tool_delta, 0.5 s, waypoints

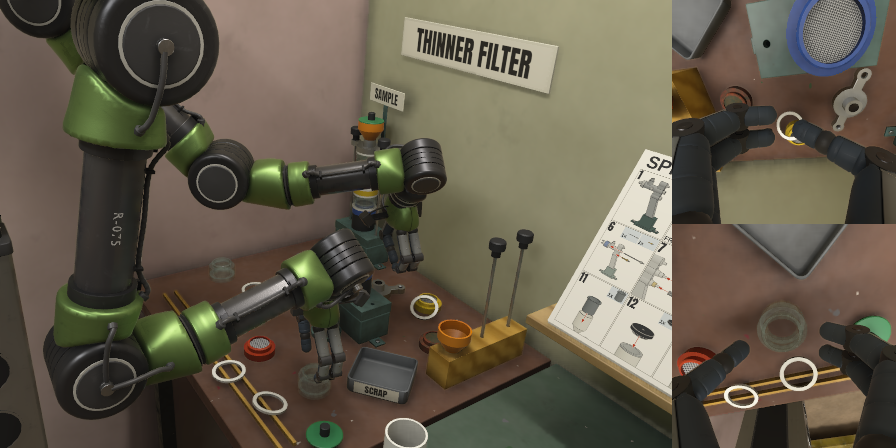R 0 634 828, 0 100 0, 41 0 -91, 64, tips 0 -41 140, 12 40 141, -12 40 141. L 150 562 1039, 4 100 -4, -36 5 93, 14, tips 0 16 130, 12 -15 130, -12 -15 131. Base. Camera 695, 2 42 91, 100 -5 0

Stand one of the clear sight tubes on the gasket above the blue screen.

R500500500500500500499t500501499i500500500m500499500 L459496526519496429501t500500500i500500500m500500500
